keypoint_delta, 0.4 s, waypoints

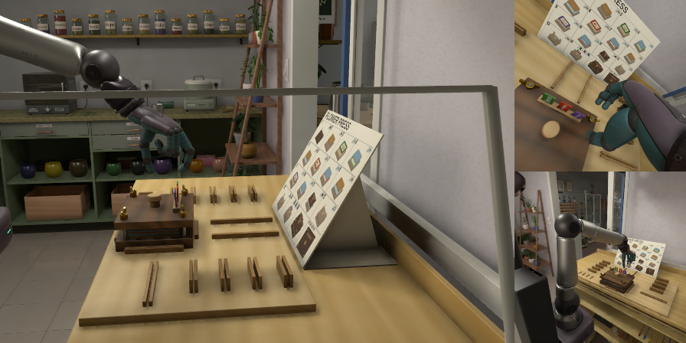R -193 245 1102, 3 100 0, 100 -3 6, 48, tips 15 15 124, 24 79 125, 6 78 125, -10 40 66, -22 39 60. Base. Camera 427, 0 23 97, 100 1 0

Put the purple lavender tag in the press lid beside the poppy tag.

R489479488490499499498502506t500500500i500501500m500500500r500500500l500500500
